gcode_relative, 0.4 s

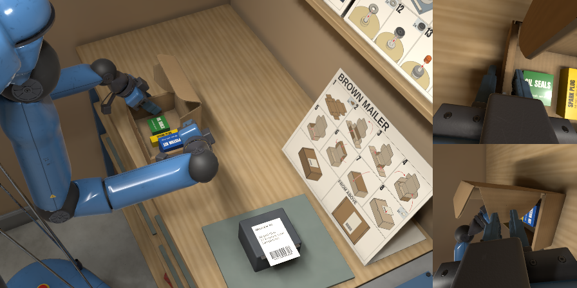R 461 -249 182, 63 65 -42, -1 -54 -84, 18. L 570 -12 36, 51 -30 -81, -51 -86 0, 28. Base. Camera -300 -893 1255, 53 39 -75, 60 -80 1

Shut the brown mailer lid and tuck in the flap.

T1 G91 G1 X-4.5 Y2.4 Z58.6 A-27.2 B-9.0 C13.6 S45.7
T2 G91 G1 X0.0 Y0.0 Z0.0 A0.0 B0.0 C0.0 S28.2
